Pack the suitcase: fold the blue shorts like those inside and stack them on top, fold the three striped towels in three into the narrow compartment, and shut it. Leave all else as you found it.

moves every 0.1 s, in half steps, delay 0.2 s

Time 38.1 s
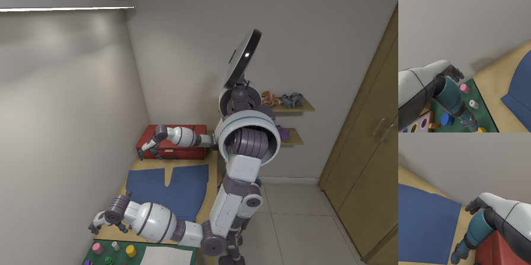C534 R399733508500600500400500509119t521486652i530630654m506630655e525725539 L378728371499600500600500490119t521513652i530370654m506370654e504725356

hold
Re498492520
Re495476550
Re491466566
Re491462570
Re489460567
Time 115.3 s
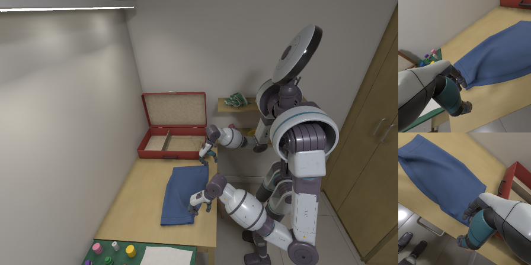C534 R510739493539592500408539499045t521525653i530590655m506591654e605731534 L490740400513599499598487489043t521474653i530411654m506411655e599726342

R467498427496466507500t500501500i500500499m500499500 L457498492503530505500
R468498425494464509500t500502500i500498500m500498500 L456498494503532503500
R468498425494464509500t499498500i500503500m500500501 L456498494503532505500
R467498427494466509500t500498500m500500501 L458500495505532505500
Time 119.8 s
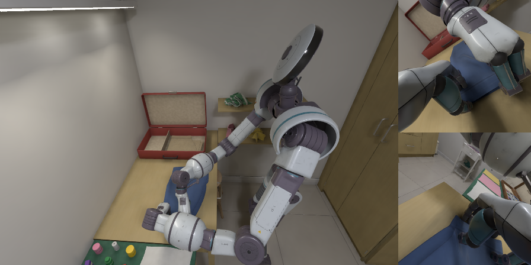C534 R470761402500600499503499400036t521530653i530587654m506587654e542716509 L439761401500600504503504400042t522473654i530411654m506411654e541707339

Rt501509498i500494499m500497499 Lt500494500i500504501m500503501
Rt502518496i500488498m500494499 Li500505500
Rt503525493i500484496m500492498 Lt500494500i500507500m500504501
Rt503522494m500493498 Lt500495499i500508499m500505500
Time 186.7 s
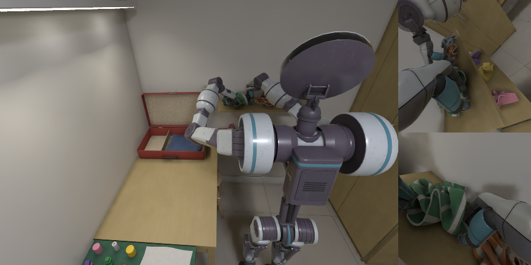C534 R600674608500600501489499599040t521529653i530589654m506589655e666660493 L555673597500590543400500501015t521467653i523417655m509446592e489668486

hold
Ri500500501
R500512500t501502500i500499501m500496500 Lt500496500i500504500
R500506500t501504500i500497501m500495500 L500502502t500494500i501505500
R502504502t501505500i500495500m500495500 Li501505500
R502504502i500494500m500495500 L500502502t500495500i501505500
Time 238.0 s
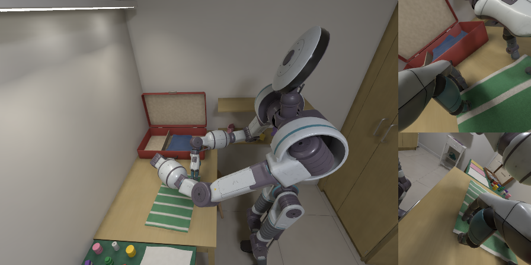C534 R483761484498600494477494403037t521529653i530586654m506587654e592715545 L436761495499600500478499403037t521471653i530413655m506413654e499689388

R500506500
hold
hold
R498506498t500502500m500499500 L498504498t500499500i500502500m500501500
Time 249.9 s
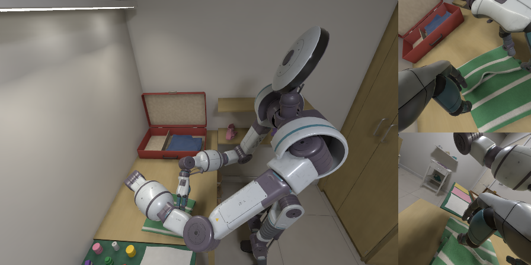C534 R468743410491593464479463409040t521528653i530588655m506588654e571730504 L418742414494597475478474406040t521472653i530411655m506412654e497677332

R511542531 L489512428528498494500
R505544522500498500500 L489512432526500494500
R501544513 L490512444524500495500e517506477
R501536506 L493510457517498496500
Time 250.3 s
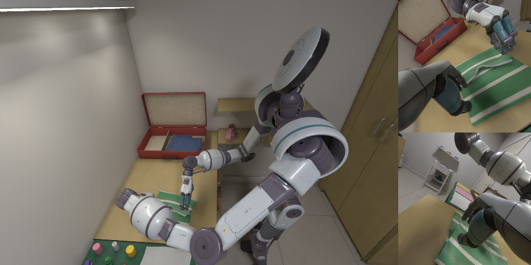C534 R471750417492593464480463409040t521528653i530588655m506588654e576730508 L416745402498600492478491403040t521472653i530412655m506412654e502680325

R500526502 L494506470511500498500
R500512500 L499504485504500499500
R500504500
Rt500499500 L500500500
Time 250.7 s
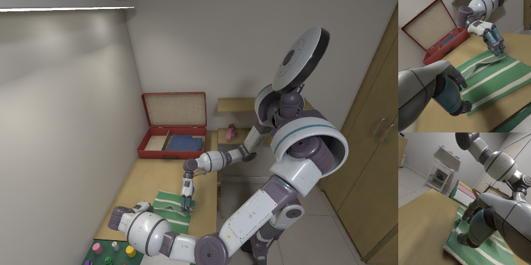C534 R471758419492593464481463409039t521529653i530588655m506588654e577730508 L414746392500600506478506403040t521472653i530412655m506412654e505681321

hold
hold
Rt501498500
R500502502
R501504506t501497500
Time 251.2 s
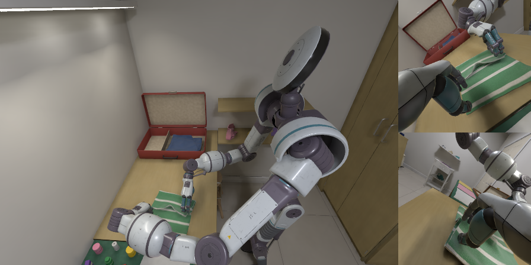C534 R471758419492593464480463409039t521529653i530588655m506588654e577730508 L414747392501600506479506402040t521472653i530412655m506412654e505681321

R504504511
R504504517
R503502521t500495501
R505502526
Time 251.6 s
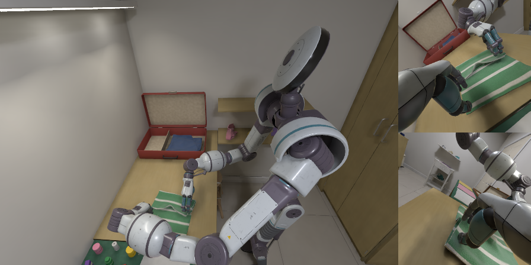C534 R472758421492593464481463409038t522530652i530588655m506588654e578730510 L414747392501600506479506402040t521472653i530412655m506412654e505681321

R505502526t500494501
R505502526t500494501
R503504523
R503504521t500494501
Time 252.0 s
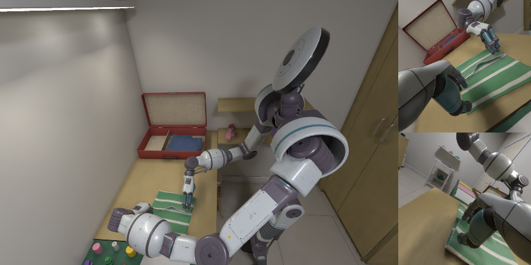C534 R472758426492593464481463409039t522529653i530588655m506588654e580729513 L414746392501600506479506402040t521472653i530412655m506412654e505681321

R502504519
R503504515
R502504509t499494501
Rt499493502
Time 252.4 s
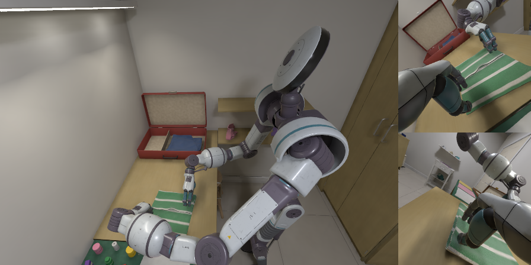C534 R473758429492593464481463409039t522529653i530588655m506588654e581728515 L414746392501600506479506402040t521472653i530412655m506412654e505681321

R500504502
hold
hold
R500490502t499494500i500498500m500498500e503502495 L500502500t500499500
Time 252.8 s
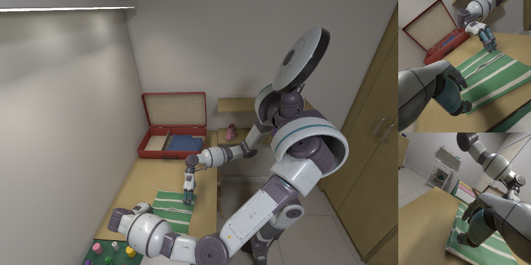C534 R473758430492593464481463409039t522529654i530588655m506588654e581728516 L414746392501600506479506402040t521472653i530412655m506412654e505681321

R500476500e498502498 L498506502t500495500i500503500m500501500
R498464489502500498500i500499500m500499500 L498510502t500499500i500501500
R495458476506500499500t500503499 L500516500t500498500i500501500
R488470452515500497500t501505499 L500516500t500502500m500501500
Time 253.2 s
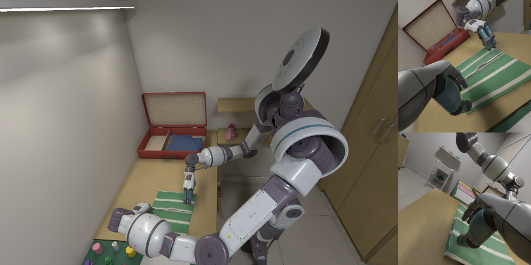C534 R473753429492593465480464409043t521523654i530587654m506587654e580728516 L414748392501600506479506402036t521469653i530413655m506412654e505681322

R485490431521500497500t501505499 L502518500t500501500
R483498422519500496500 L500518500
R483498422517500496500t500502500e445500443 L498514500
R483498422515500497500 L500512502
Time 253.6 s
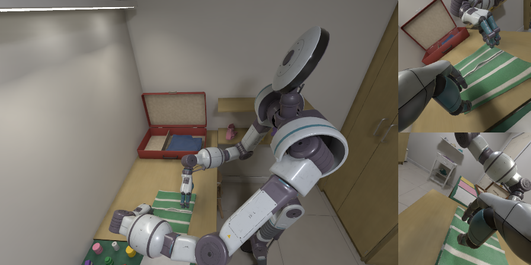C534 R470750417495597477480477405039t521528653i530587655m506587654e569728509 L414751392501600506479506402037t521471653i530413655m506413654e505683323

R483498422515498497500e438486457 L502512502
R483498422515498497500e420472482 L502512500500498500500
R483498422515500497500e410462492 L498512500
R487502421517500498500e408458488 L500518500
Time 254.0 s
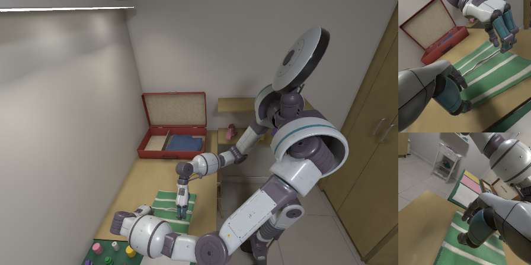C534 R466749400497599489480489403038t521529653i530587655m506587654e554725500 L414754393501600506479506402037t521471653i530413655m506413654e505683324

R488506426517500498500e423464470 L500516502
R492522445509500498500 L500512500
R498540465 L502512500
R502540482 L502508502
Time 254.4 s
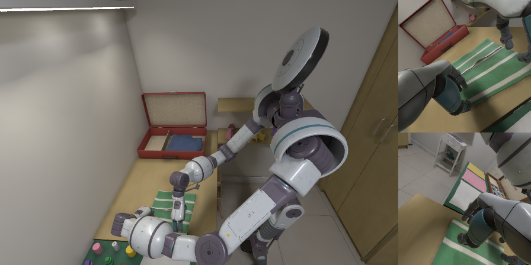C534 R463752385500600501480501402038t521529653i530587655m506587654e539718494 L414757393501600506480506402037t521471653i530413655m506413654e505684325

R500528490 L499502504
R499514496
R500506500
hold
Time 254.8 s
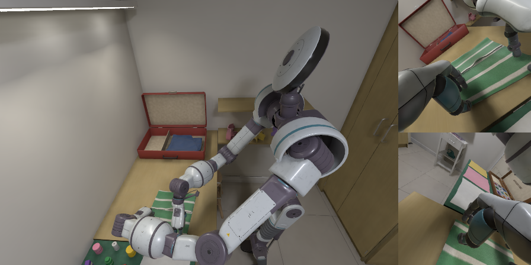C534 R464758382500600501480501402038t521529653i530587655m506587654e540719491 L414758393501600506480506402037t521471653i530413655m506413654e505685326

hold
R500502500 L502504498
R500506500 L500506498
R500510500 L500510498
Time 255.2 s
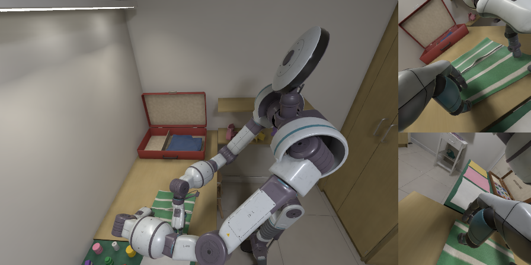C534 R464758382500600500480500402038t521529653i530587655m506587654e540719491 L414759393501600506480506402037t521471653i530413655m506413654e505685326

R498510500 L498512500
R500512500 L498514498
R500512500 L498512498
R500510500 L500508498
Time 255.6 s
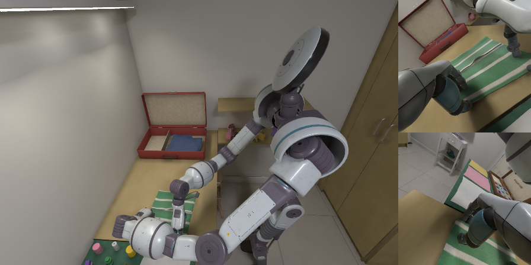C534 R463760382500600500480500402038t521529653i530587655m506587654e540719491 L414761392501600506480506402037t521471653i530413655m506413654e505685327

L500508498
L500508498
R500508502 Lt500501500
L500508498
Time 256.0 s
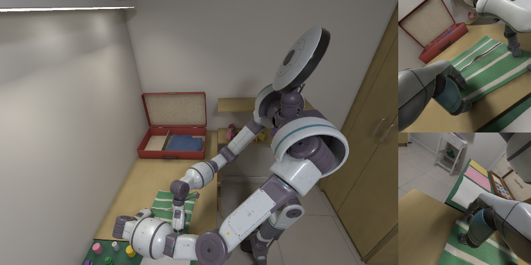C534 R464761382499600500480500402037t521529653i530587655m506587654e541719491 L414761392501600506480506402036t521470653i530413655m506413654e505685327

hold
Lt500502501
Rt501501500i500499500m500499500 Lt501501501i500501500m500501500
R499506504t500504500i500495500m500496500 L500508500502500498500t501497500i500505500m500504500
R501506506 L501508504t501496500
R501506506t500504500i500495500m500496500 L501508506504500499500i500505500m500504500
R501506506t501504500i500495500m500496500 L501508506i500505500m500504500
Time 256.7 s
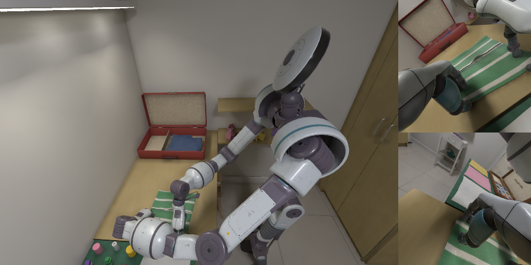C534 R464761383499600500480500402032t521532653i530583655m506584654e541719491 L414761392501600506480506402033t521470653i530417655m506416654e505686327

R500506508t501504500i500495500 L503508507504500499500t500495500i500505500m500504500
R500506508i500495500m500496500 L502510509504500499500i500505500m500504500
R501506506t501503501i500495500m500496501 L500510508504500499500t500494500i500505500m500505500
R501506506502500498500t501502501i500495500 L502510509506500499500t500493500i500505500
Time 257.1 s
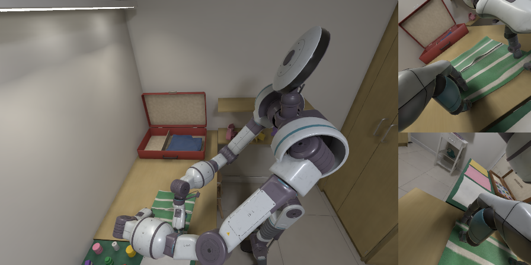C534 R464761384499600500480500402023t521536653i530578655m506580654e541719492 L414761393501600507480507402028t521469653i530422655m506420654e505686327

R500506508t501503501i500495500m500496501 L502510509i500505500m500505500
R500506508500500500500t501504500i500495500m500495500 L502510509t500493499i500506500m500505500
R500506508t500504500i500494500m500495500 L502510509t500492499i500506500m500505500
R500508508t500505500i500494500m500495500 L502510511t500492499i500506500m500505500
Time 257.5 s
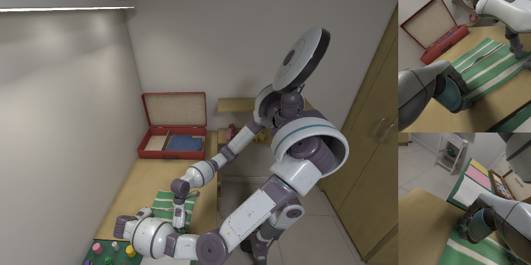C534 R464761385500600501480501402013t521541653i529573655m506576655e541719493 L415761395501600509480509402019t521466654i530427655m506426654e505686328

R500506508t500504500i500494500m500495500 Li500506500m500505500
R500506508t500504500i500493499m500495500 L501510506t500495500i500506500m500505500
Rt500505500i500492499m500495500 Lt500495500i500506499m500505500
Rt501507500i500496499m500494500 Lt500494500m500505500
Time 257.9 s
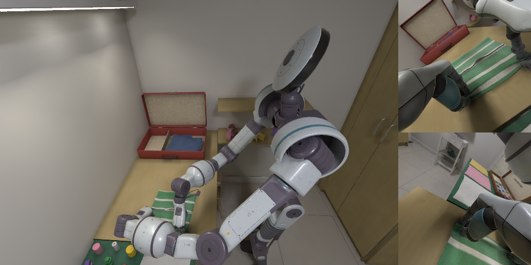C534 R464761387499600501480501402004t521544654i530568656m506569655e542720495 L415761396501600509480509402005t521460653i530435655m506433654e505687328

R500508502t501502499m500494499 Lt500492499m500505500
Rm500493499 Lt500495499m499500500
Rt501511497i500491497m500497498 Lt501485496i499510497m500503498
Rt502522494i499485495m500495497 Lt502475491i499516493m500506496
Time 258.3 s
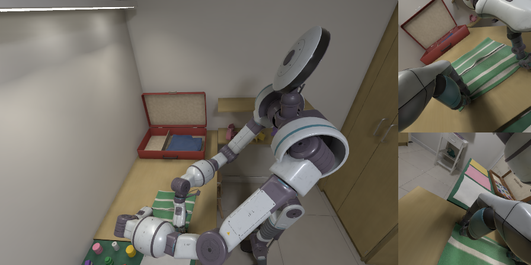C534 R464761387499600501480501402002t521544654i530567656m506565655e542719495 L415761396501600509480509402001t521458654i530437655m506437655e505687328

Rt504532489i499479492m501493495 Lt503469488i499521491m501509495
Rt504533487i498478491m501491495
hold
Ri493483492 Lm501506497
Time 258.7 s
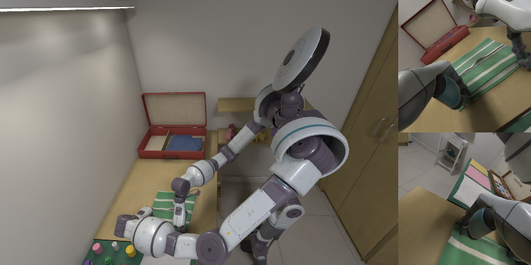C534 R464761387499600501480501402000t521547654i536561655m506565655e542719495 L415761396501600510480510403000t521457654i528438655m506440653e505687328

Ri491486493
R500506500i493484493 L498508502500500500500
R500498502i500481491 L500502502498500500500
R500488502 L499494504494500501500
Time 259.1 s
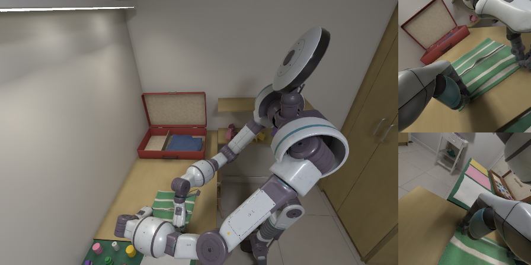C534 R465761387499600501480501402000t516548653i529563655m506567655e542719495 L415761396501600510480510403000t521457654i528438655m507440653e506687328

R501474504498500500500 L500482508489500502500
R502464509 L502472511487500503500e493480486
R505462515t510530489 L505466513491500502500
R506462518 L506464518496500501500
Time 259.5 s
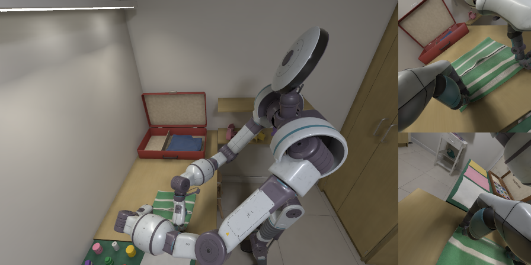C534 R464757388499600500480500402000t514548653i526564655m506567655e542719496 L415758398500600504480504402000t520457654i528438655m507440653e505686327

R507468524 L507464522
R506472528 L506466526
R507476534 L507472532
R508478537 L508476537
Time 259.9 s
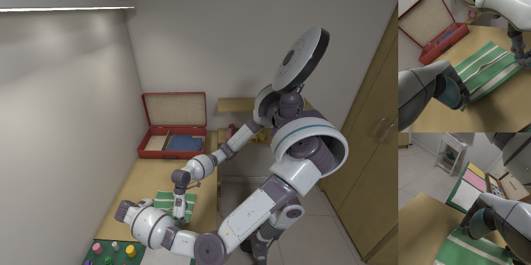C534 R466749392499600500480500402000t514548653i526564655m506567655e541718500 L416750401499600500480500402000t520457654i528438655m507440653e504683325

R510482539 L508480539
R509486541 L509482541
R509492543 L509488543
R509496541 L508492545
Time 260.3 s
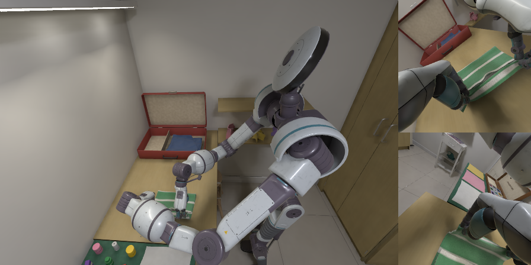C534 R467744400499600500480500402000t514549653i526564655m506567655e542717507 L418744410499600500480500402000t520457654i528438655m507440653e503682326

R509502543 L510500545e492500519
R509506543 L510504545
R509512543 L510510545
R509514543 L511514543
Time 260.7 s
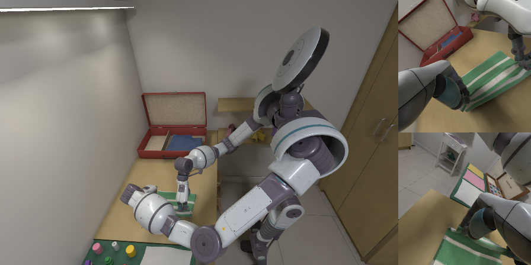C534 R469743411499600500480500402000t514549653i526564655m506567655e547716516 L420743421499600500480500402000t520457654i528438655m507440653e501682331

R509516541 L509516543
R510518539 L509516543
R508524537 L510524539
R506526536e526504520 L508528537
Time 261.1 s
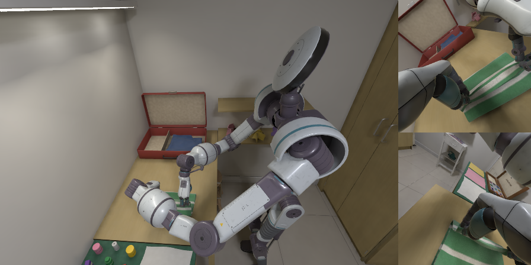C534 R471746419499600500480500402000t514549653i526564655m506567655e550715522 L422745429500600500480500402000t520457654i528438655m507440653e500684336

R506528530 L506528530
R505526522 L505526524
R503518515 L505520515
R504514511 L504514509
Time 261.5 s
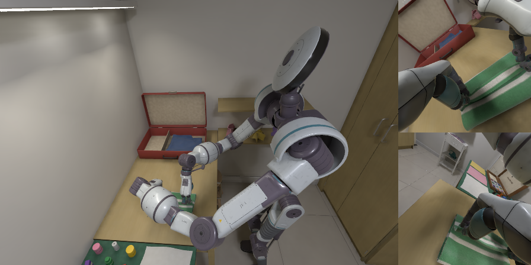C534 R473751426499600500480500402000t514549653i526564655m506567655e556716527 L423751437500600500480500402000t520457654i528438655m507440653e500687342

L503510505
hold
hold
L500500500
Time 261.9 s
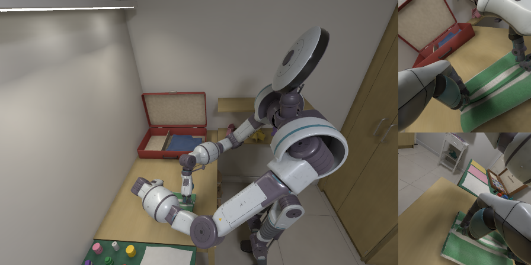C534 R473754428499600500480500402000t514549653i526564655m506567655e558716528 L424754438500600500480500402000t520457654i528438655m507440653e500688344

R500502500t510529489i502480492 L500500500502500498500t504471489i501519492m500505497
R502500502t509516494i502491496m500497497 L500500500513500497500t503482493i502505498m499496499
R501500504t507494499i502512501m500512499 L500500500524500495500t501502498i502488501m499488500
R501500504507500497500t506481500i499523500m500520500 L500500500521500497500t500515499i501476500m500473502
R501498504515500497500t506477501i500522500m500518500 L499498504515500497500t500519501i500477500m500476502
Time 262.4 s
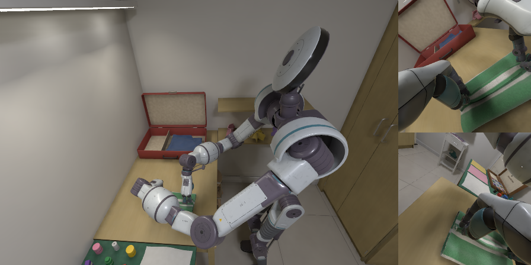C534 R473753428499600500480500402000t516548653i530564655m506568655e558716529 L424754439501600507480507402000t521456653i529436655m506437653e502690343

R501498506517500496500i500517499m500512500 L500500508513500497500i500483499
R500500508517500496500t500493500i500507500m500504500 L502504509513500497500t500506500m500495500
R502502509517500496500t500499500i500502500m500501500 L502504509513500497500t500501500i500498500
R504502511517500498500t500501500 L503502513515500497500t500499500
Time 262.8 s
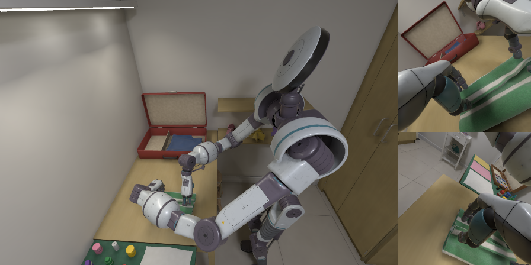C534 R473753430502599510480510403041t522527653i530588655m506588654e553714527 L424753440504598519480520404040t521473653i530413655m506412654e504693344

R502500517517500498500 L505502515515500497500
R504500519517500496500 L504502519513500499500i500501500e504508509
R503500523515500495500 L505500526513500499500e503506513
R504500528513500497500 L506500530513500497500
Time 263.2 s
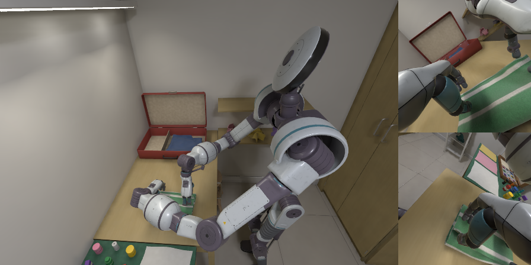C534 R474754433504598521480522404041t522527653i530588655m506588655e550713527 L425754443506596528481529406040t521472653i530411655m506412654e506695346

R509502533509500498500 L507504532
R511502535504500499500 L509504535
R507500534 L509500535
R505500532 L507498532
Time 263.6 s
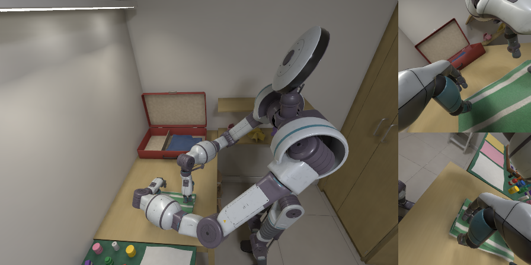C534 R476754440506595531481531407041t522528653i530588655m506588655e549710531 L426754451507593536481537409040t521472653i530412655m506412654e506697351

R508502530 L506500530
R505498532 L506498530
R506486530 L508488530
R505474526 L506474528
